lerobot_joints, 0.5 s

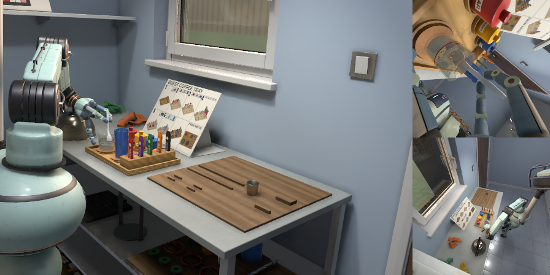R joints -62 66 63 -52 102 136, 394 367 136, 41 -83 -37, 26 -28 92, 77, tips 0 -110 128, 13 7 148, -13 7 148. Torso joints 319. Base. Camera -384 -1124 560, 64 72 -28, 76 -65 5
{"j1.pos": -62.1, "j2.pos": 65.7, "j3.pos": 62.7, "j4.pos": -52.1, "j5.pos": 102.0, "j6.pos": 136.3, "grip.pos": 54, "thumb_x.pos": 0.0, "thumb_y.pos": -110.2, "thumb_z.pos": 127.7, "index_x.pos": 13.2, "index_y.pos": 7.1, "index_z.pos": 147.8, "middle_x.pos": -13.2, "middle_y.pos": 7.0, "middle_z.pos": 148.2, "t1.pos": 319.2, "forward.pos": 0.0, "left.pos": 0.0, "turn_left.pos": 0.0}

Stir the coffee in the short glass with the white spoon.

{"j1.pos": -63.4, "j2.pos": 65.1, "j3.pos": 64.3, "j4.pos": -51.1, "j5.pos": 102.1, "j6.pos": 137.7, "grip.pos": 53, "thumb_x.pos": 0.0, "thumb_y.pos": -110.1, "thumb_z.pos": 127.7, "index_x.pos": 11.6, "index_y.pos": 7.0, "index_z.pos": 147.0, "middle_x.pos": -11.4, "middle_y.pos": 6.6, "middle_z.pos": 147.6, "t1.pos": 319.2, "forward.pos": 0.0, "left.pos": 0.0, "turn_left.pos": 0.0}
